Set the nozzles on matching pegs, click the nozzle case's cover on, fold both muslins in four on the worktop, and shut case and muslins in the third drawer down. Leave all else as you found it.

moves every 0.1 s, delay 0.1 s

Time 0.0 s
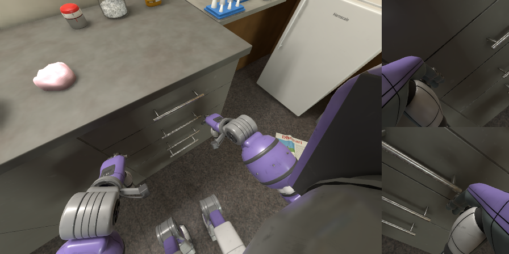C561 R521638319500600500456500590096t515488623i521606624m504606625r487607622e578593239 L450617271500600500544500410096t515512623i521394624m504394625r487393622e452596179 E474561

hold
E509490
E532464
E562431
E588402
E599390
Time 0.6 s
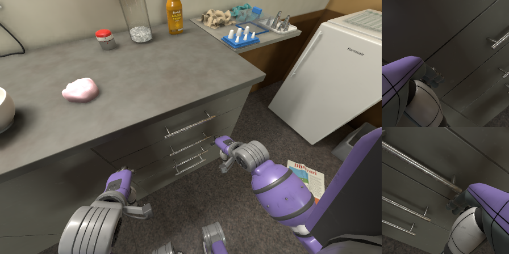C548 R538642309500600500475500597096t515488623i521606624m504606625r487607622e578598219 L459621277500600500525500403096t515512623i521394624m504394625r487393622e442600187 E486548

E591398
E568424
hold
hold
hold
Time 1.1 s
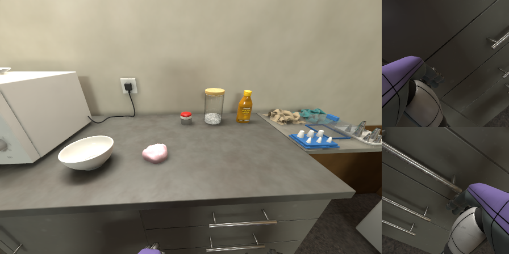C526 R563650288500600500509500600096t515488623i521606624m504606625r487607622e570606190 L477630284500600500491500400096t515512623i521394624m504394625r487393622e431609205 E505526

hold
hold
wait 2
E508500
E531500
E564500
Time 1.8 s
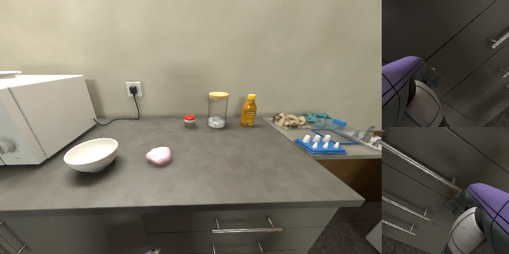C525 R564651286500600500512500599096t515488623i521606624m504606625r487607622e569606188 L478630285500600500488500401096t515512623i521394624m504394625r487393622e430609206 E507526

E596500
E614500
E615500
E597500
E564500
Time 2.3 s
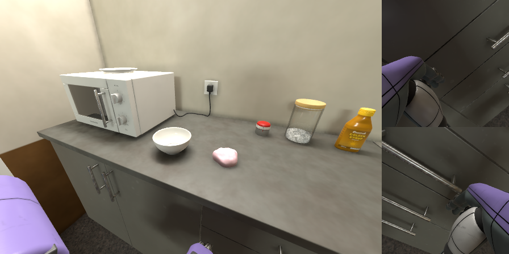C525 R587651242500600500563500578096t515488623i521606624m504606625r487607622e537606157 L513630287500600500437500422096t515512623i521394624m504394625r487393622e431609247 E539526

hold
hold
hold
hold
hold
hold
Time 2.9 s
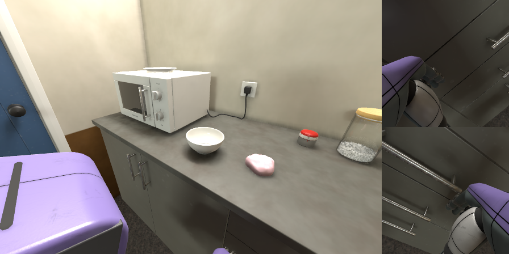C525 R588651232500600500572500570096t515488623i521606624m504606625r487607622e529606153 L520630285500600500428500430096t515512623i521394624m504394625r487393622e433609254 E546526

hold
E490501
E468501
E438502
E406503
E379504
E357505
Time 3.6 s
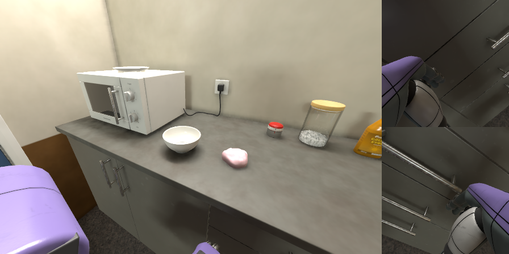C526 R585651250500600500555500583096t515488623i521606624m504606625r487607622e544606161 L507630288500600500445500417096t515512623i521394624m504394625r487393622e429609240 E534526

E344505
E341505
E345505
E359505
E381504
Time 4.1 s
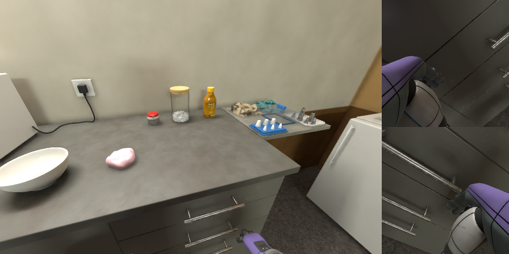C527 R540650304500600500478500598096t515488623i521606624m504606625r487607622e577605213 L460629274500600500522500402096t515512623i521394624m504394625r487393622e441608185 E487528

E410503
E444502
hold
hold
hold
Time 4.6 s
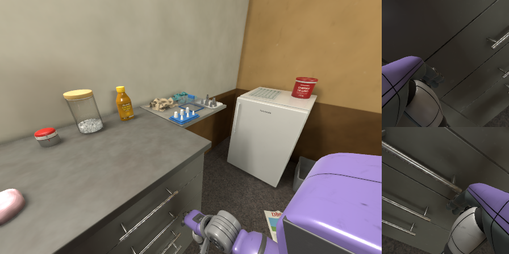C528 R501650315500600500436500577096t515488623i521606624m504606625r487607622e575605249 L442629252500600500564500423096t515512623i521394624m504394625r487393622e465608163 E461529

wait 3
E499500
E486514
E460540
E431569
E416584
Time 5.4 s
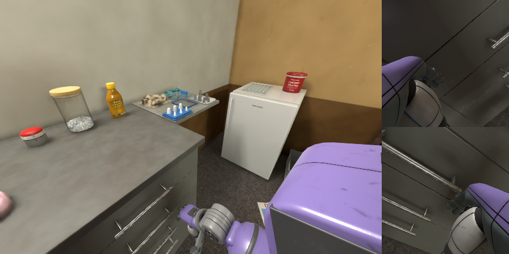C531 R495648315500600500432500573096t515488623i521606624m504606625r487607622e573604255 L441628248500600500568500427096t515512623i521394624m504394625r487393622e470606161 E457532

E424576
E451549
hold
hold
hold
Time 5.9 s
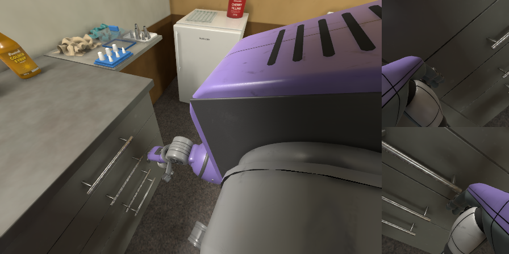C551 R466641312500600500411500546096t515488623i521606624m504606625r487607622e560596282 L437620231500600500589500454096t515512623i521394624m504394625r487393622e493599159 E438551

hold
hold
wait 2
R500496500e500497500 L500497500e503498503
R499491500e500492501 L500491500e507493505
R499486501e500487501 L499485500e508488506
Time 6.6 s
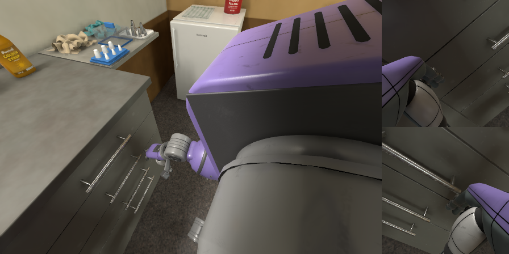C551 R465640312500600500411500545096t515488623i521606624m504606625r487607622e559596283 L437620231500600500589500455096t515512623i521394624m504394625r487393622e495599160 E437552

R499481501e500483501 L499481500e508484507
R500477500500500500500e500481501 L499477500500500501500e506482507
R499472500e500480502 L500472501e504482508
R499473500e500480501 L500473501e503482508
R500477501500500501500e500480500 L499477500e503481505
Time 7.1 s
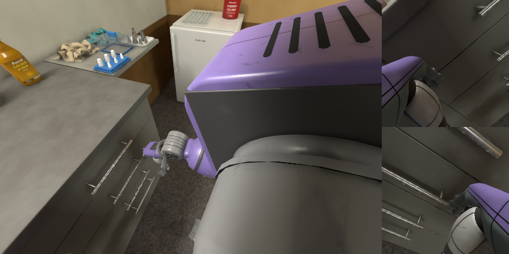C551 R462638314500600500411499545096t515488623i521606624m504606625r487607622e557598284 L434618232499600500589501455096t515512623i521394624m504394625r487393622e495602164 E437552

R500478500e501480500 L499479500e503480503
R500478500e500480501 L500479500e503480503
R499479500e499480501 L500479500e503480502
R499479500e499480500 L500478500e503479502
R499478500e499479500 L500478500e503478502
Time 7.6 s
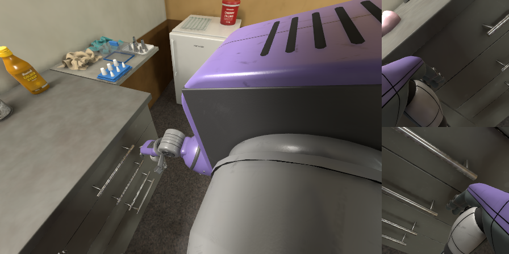C551 R459638315499600500411499545096t515488623i521606624m504606625r487607622e554599286 L431618234499600500589501455096t515512623i521394624m504394625r487393622e494603168 E437552

R500477500501500500500e500478500 L500477500501500500500e503478502
R500477500e500478500 L499477501e503478502
R500479500e500478500 L499479500500500501500e503478501
R499479500e500478500 L500480500e503478501
R500479500e500478500 L500479500e503478501
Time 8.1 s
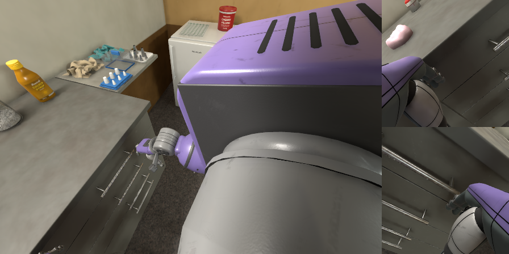C551 R455639318498600501411498545096t515488623i521606624m504606625r487607622e549600288 L427618236498600501589502455096t515512623i521394624m504394625r487393622e491604171 E437552

R500480500e500478499 L500480500e503478502
R500480500e500478499 L500480500e503478502
R501482500e501479498 L501482500e504478501
R502485499e501479498 L501484499500500499500e504479501
R502489499499500499500e501480498 L501488499e505479500
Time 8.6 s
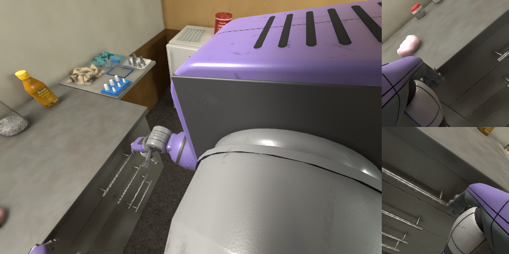C551 R448641321498600501411498545096t515488623i521606624m504606625r487607622e542602291 L420621240498600501589502455096t515512623i521394624m504394625r487393622e486605176 E437552

R503495499e501486498 L502495499499500499500e506486501
R503501499499500499500 L502500499499500499500
L502503499
L500499500500500500500
hold
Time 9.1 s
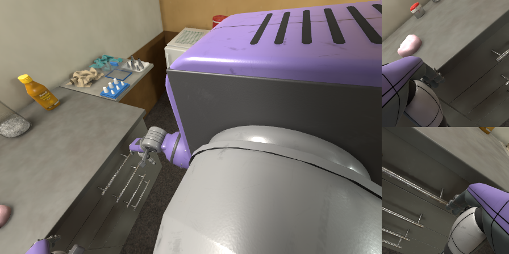C551 R445645323500600500411500545096t515488623i521606624m504606625r487607622e539601293 L416625241500600500589500455096t515512623i521394624m504394625r487393622e484605178 E437552

R499498500
R499497500 L499497499
R499489500 L496491496e488499493
R499479501 L491485491e476498485
R499469501 L485478486e470497484
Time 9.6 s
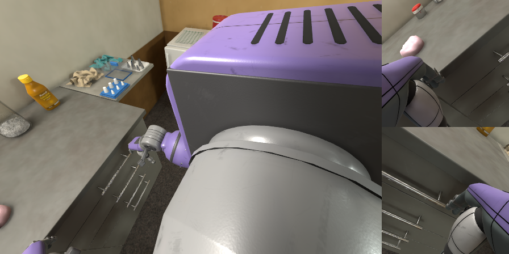C551 R444642323500600500411500545096t515488623i521606624m504606625r487607622e538601293 L415622240500600500589500455096t515512623i521394624m504394625r487393622e482605177 E437552

R499464500 L482474483e470497488
R498461500 L480472483e468495490
R498461501 L478474483e469495493
R496460502 L474476484
R494462503 L473478486
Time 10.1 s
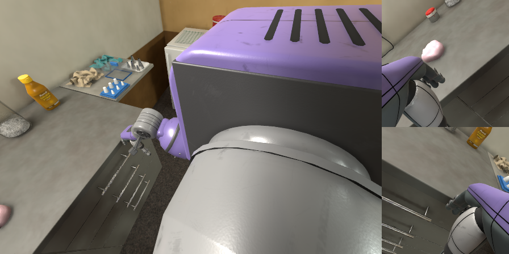C551 R444622323500600500411500545096t515488623i521606624m504606625r487607622e535600298 L405609231500600500589500455096t515512623i521394624m504394625r487393622e465602170 E437552

R491463505 L471478487501500500500
R490464506 L472479488
R488463506 L477483491
R488464506 L485489494
R491472505 L492495497
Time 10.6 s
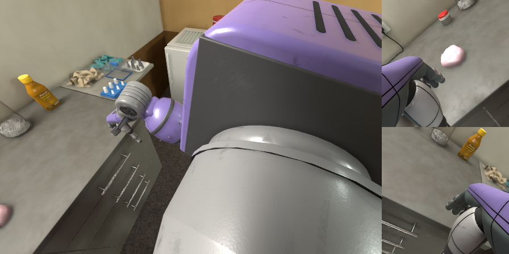C551 R439603326500600500411500545096t515488623i521606624m504606625r487607622e523598307 L391599225500600501589500455096t515512623i521394624m504394625r487393622e452599171 E437552

R494481504
R497491502
L501499500
hold
hold
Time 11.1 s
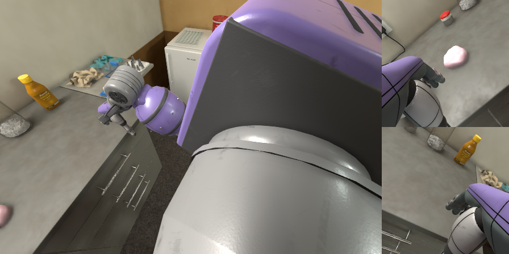C551 R436596327500600500411500545096t515488623i521606624m504606625r487607622e515595311 L390598225500600501589500455096t515512623i521394624m504394625r487393622e450598171 E437552

hold
B501498499
B502495498
B504492496
B505489494
B506485493
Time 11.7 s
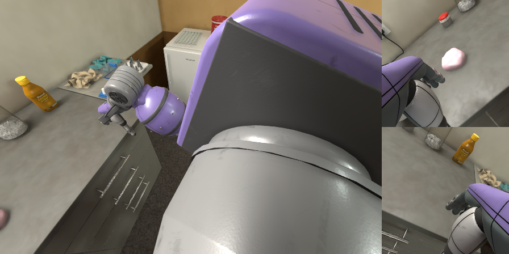C551 R436596327500600500411500545096t515488623i521606624m504606625r487607622e515595311 L390598225500600501589500455096t515512623i521394624m504394625r487393622e450598170 E437552

B508482492
B509479490
B510477488
B511474487
R500500500 B513472487
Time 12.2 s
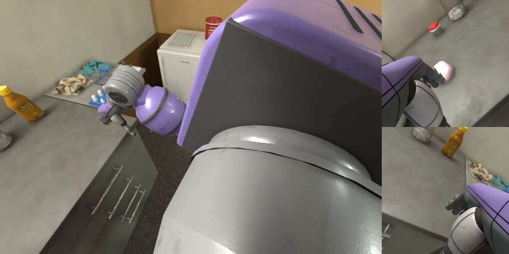C551 R436596327500600500411500545096t515488623i521606624m504606625r487607622e515595311 L390598225500600501589500455096t515512623i521394624m504394625r487393622e450598171 E437552

B514470486
B514468484
B514466483
B516464483
B516463482
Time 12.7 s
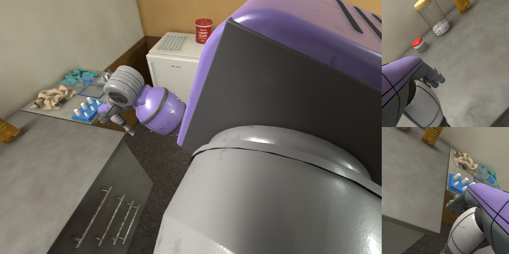C551 R436596327500600500411500545096t515488623i521606624m504606625r487607622e515595311 L390598225500600501589500455096t515512623i521394624m504394625r487393622e450598171 E437552

B516462482
B517460481
B518460481
B518460480
B517461480
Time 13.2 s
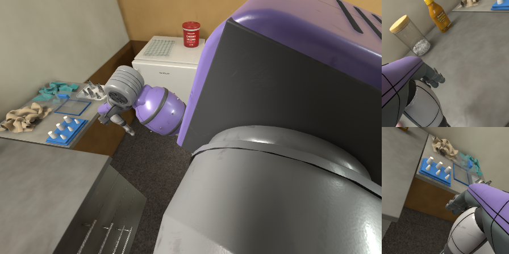C551 R436596327500600500411500545096t515488623i521606624m504606625r487607622e515595311 L390598224500600500589500455096t515512623i521394624m504394625r487393622e450598171 E437552

B517460480
B517461481
B516462482
B516462482
B516464483
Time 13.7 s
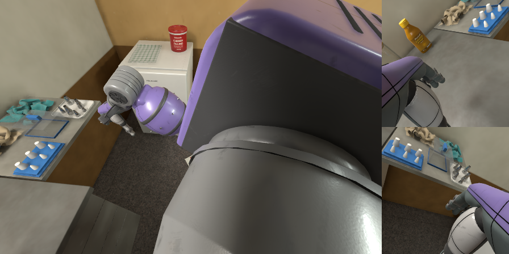C551 R436596327500600500411500545096t515488623i521606624m504606625r487607622e514595309 L390598225500600500589500455096t515512623i521394624m504394625r487393622e450598168 E437552

B516465483
B514467484
B513469485
B513471486
B512474487
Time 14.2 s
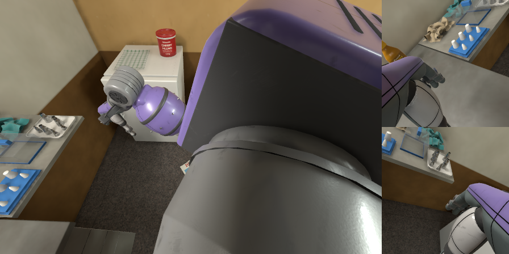C551 R436596327500600500411500545096t515488623i521606624m504606625r487607622e514595309 L390598225500600500589500455096t515512623i521394624m504394625r487393622e450598169 E437552

B510477488
B509480490
B508482492
B507485493
B505488494
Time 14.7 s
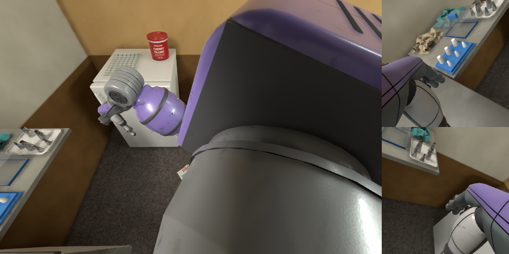C551 R436596327500600500411500545096t515488623i521606624m504606625r487607622e515595310 L390598225500600500589500455096t515512623i521394624m504394625r487393622e450598170 E437552

B504491496
B502495498
hold
hold
hold
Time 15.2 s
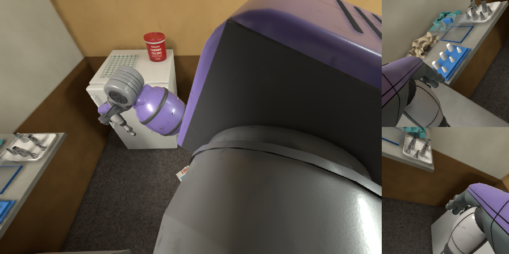C551 R436596327500600500411500545096t515488623i521606624m504606625r487607622e515595311 L390598225500600500589500455096t515512623i521394624m504394625r487393622e450598171 E437552

hold
hold
E502501
E519506
E548515
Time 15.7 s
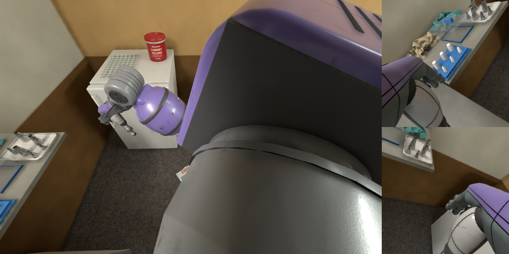C552 R438595328500600500412500547096t515488623i521606624m504606625r487607622e516595311 L390598227500600501588500453096t515512623i521394624m504394625r487393622e449598172 E438552

E582525
E606532
E613534
E599530
E569521
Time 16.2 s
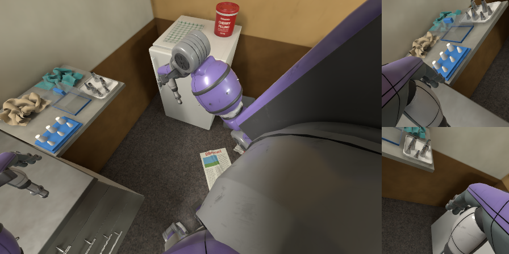C560 R487593348500600500441500581096t515488623i521606624m504606625r487607622e550593298 L399595277500600500559500419096t515512623i521394624m504394625r487393622e428595202 E464560

hold
hold
hold
hold
hold
hold
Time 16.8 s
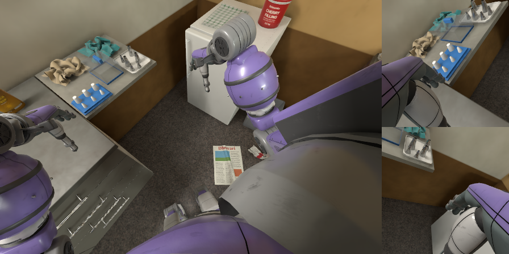C563 R507592349500600500456500590096t515488623i521606624m504606625r487607622e560592289 L409595296500600500544500410096t515512623i521394624m504394625r487393622e424595217 E474563

hold
B504498504
B512494515
B523488528
B535482540
B544478551
B552475560
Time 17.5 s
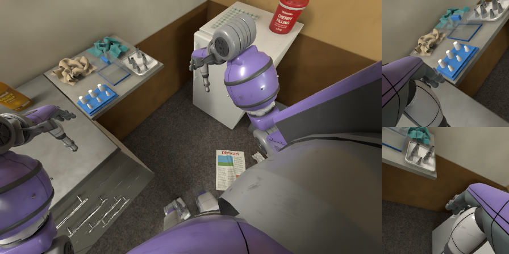C563 R507592349500600501456499590096t515488623i521606624m504606625r487607622e560592290 L409594296500600501544501410096t515512623i521394624m504394625r487393622e424595218 E474563

B556473564
B557473566
B556474566
B554475563
B550476558
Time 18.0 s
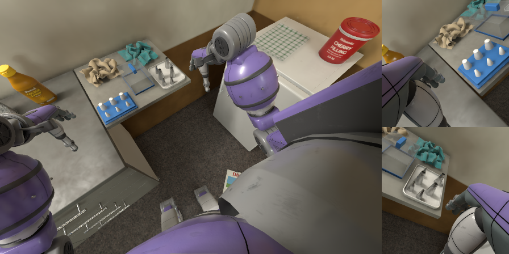C563 R507592349500600500456500590096t515488623i521606624m504606625r487607622e560592289 L409595295500600500544500410096t515512623i521394624m504394625r487393622e424595216 E474563

B541480548
B532484538
B521489525
B509495512
hold
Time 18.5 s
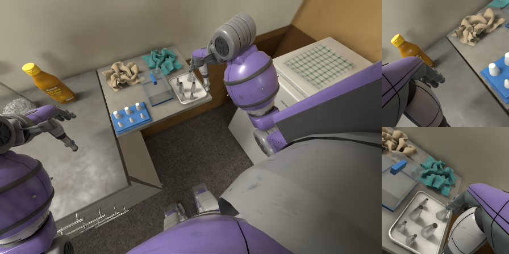C563 R507592349500600500456500590096t515488623i521606624m504606625r487607622e560592289 L409595295500600500544500410096t515512623i521394624m504394625r487393622e424594216 E474563

hold
hold
hold
hold
hold
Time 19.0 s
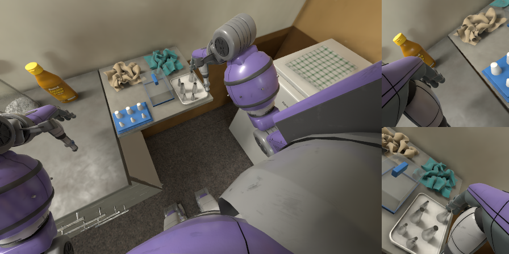C563 R507592349500600500456500590096t515488623i521606624m504606625r487607622e560592289 L409595295500600500544500410096t515512623i521394624m504394625r487393622e424595217 E474563

hold
E504495
E522474
E548446
E569422
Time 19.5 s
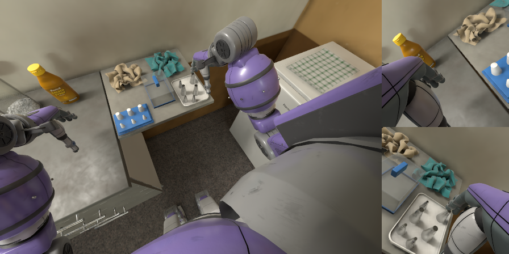C560 R513593348500600500460500592096t515488623i521606624m504606625r487607622e563593285 L412595299500600500540500408096t515512623i521394624m504394625r487393622e423595219 E477560

E572418
E555437
hold
hold
hold
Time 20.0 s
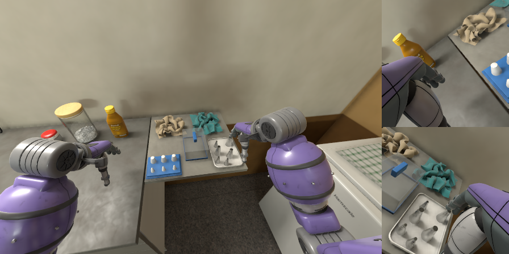C541 R545599334500600500488500599096t515488623i521606624m504606625r487607622e575599260 L434602316500600500512500401096t515512623i521394624m504394625r487393622e422602237 E493541

hold
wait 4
Ri501500500r500489501
Ri502500500m501500500r500458494
Rm502500500r502436467
Ri502500500m502500500r503449447
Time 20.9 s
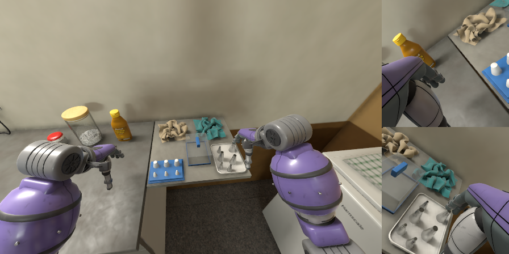C540 R546600333500600500490500599096t515488623i522605624m504606625r487591622e576599259 L435602317500600500510500401096t515512623i521394624m504394625r487393622e422602238 E494540

Rr502477457
Rr501496479
Rr500499493
Ri500498501r500500495
R499500501500498500500t500502501i500497501m500499500r500501496
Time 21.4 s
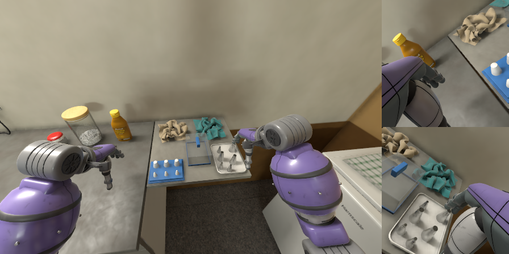C540 R546600333500600500490500599096t515488623i524605624m506606625r490539570e576599259 L435602317500600500510500401096t515512623i521394624m504394625r487393622e422602238 E494540

R496501501500495500500t500507502i500494502m500496501r500500497
R493501502500491500500t500504501i500495500m500495500r500500499
R491502503500487500500t500506501i500496500m500495500
R491502504500486500500t500505500i500498499m500492499
R490502505500485500500t500505500i500496500m500495500
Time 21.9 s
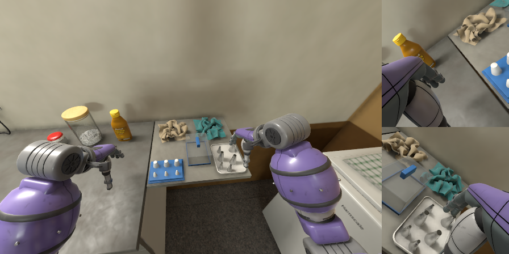C540 R544600334500600500478500597092t515493624i524598626m506601626r490540566e576599259 L435602317500600500510500401096t515512623i521394624m504394625r487393622e422602238 E494540

R490502504500485500500t500508500i500495500m500492500
R490503504500485500500t500504500i500495500m500494500
R489502504500485500500t500508500i500491500m500490500
R489502504500485501500t500501500i500499500m500499500
R490502504500485501500t500506500i500498500m500498500r500501499
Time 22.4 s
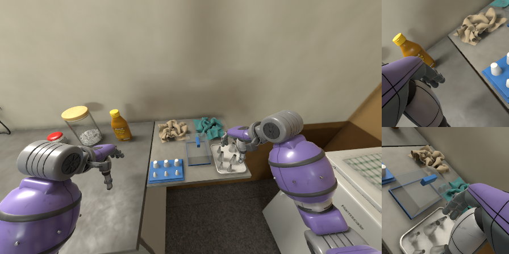C540 R538602336500600500451500587073t515502625i524591625m506590625r490540566e578597263 L435602317500600500510500401096t515512623i521394624m504394625r487393622e422602238 E494540

R491502504500486500500t500501500i500498500m500497500r500501500
R492502503500488500500t500507500i500491500m500490500
R493502502500491500500t500510500i500489500m500488500r500500501
R496501501500494500500t500510500i500490500m500495500
Rt500503500i500495500m500496500
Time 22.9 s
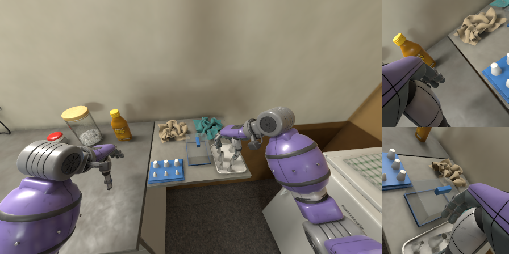C540 R534603338500600500432500573056t515510625i524582626m506581625r490541566e578594267 L435602317500600500510500401096t515512623i521394624m504394625r487393622e422602238 E494540

Rt500503500i500497500
Rt500501500
Rt500499500
R502501502500502500500t500501500i500499500m500499500
R506503503500504500500t500506499i500496499m500497499r500500499
R512504505500507500500t500503500i500498500m500498500r500499500
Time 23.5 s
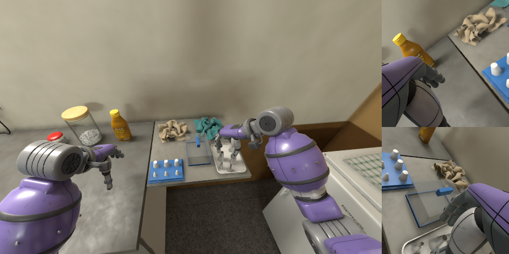C540 R534603339500600500431500573046t515515625i524576626m506577625r490541566e578594267 L435602317500600500510500401096t515512623i521394624m504394625r487393622e422602238 E494540

R517506507500510500500t500503500i500498500m500498500
R519507508500512500500t500506499i500496500m500496500r500500497
R518507507500512500500t500502500i500499500m500499500r500501500
R517508507501512500500t500506499i500497499m500497499r500501499
R516511507500510500500t499499500i500501500m501500500r500500502
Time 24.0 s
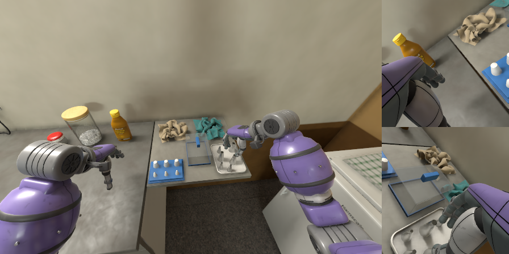C540 R543606342500600500447500585035t516522624i524572625m506573625r490541565e580595263 L435602317500600500510500401096t515512623i521394624m504394625r487393622e422602238 E494540

R511513505500507500500
R505513502m500501501
R501510500
R500505500
hold
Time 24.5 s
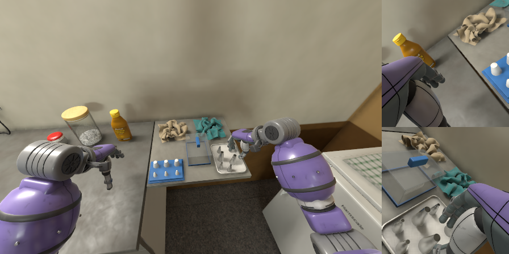C540 R547612344500600500455500589036t515522624i524572625m506573625r490540566e580597261 L435602317500600500510500401096t515512623i521394624m504394625r487393622e422602238 E494540

R500500500
hold
R500503500
R500507500e495504497
R500513500e495505494
R500519500
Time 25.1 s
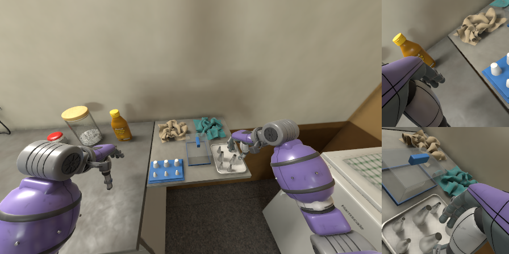C540 R547614344500600500455500589036t515522624i524572625m506573626r490540566e579597260 L435602317500600500510500401096t515512623i521394624m504394625r487393622e422602238 E494540

R500518500
R500515500
R500509500
hold
hold
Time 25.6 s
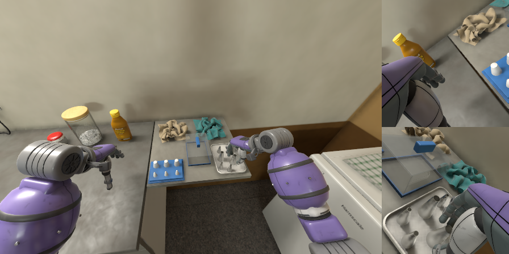C540 R547622344500600500454500589036t515522624i524572625m506573626r490540566e578599257 L435602317500600500510500401096t515512623i521394624m504394625r487393622e422602238 E494540

Rm500499500
Rt500504500i500495500m500495500
Rm500495500
Rm500495500
Rt500503500i500495500m500494500
Rt500503500
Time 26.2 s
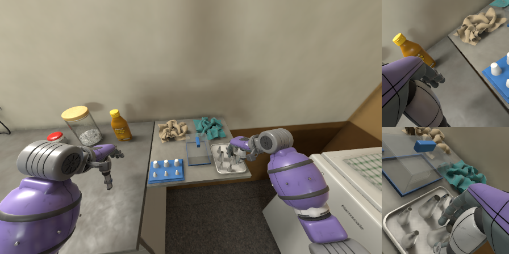C540 R547622344500600500454500589026t515526624i524567625m506566626r490540566e578599257 L435602317500600500510500401096t515512623i521394624m504394625r487393622e422602238 E494540

Ri500495500m500494499
Rt500503500i500495500m500494499
Rt500503500i500495500m500495500
Rt500504500i500495500m500496500
Rt500499500i499500500m500496500
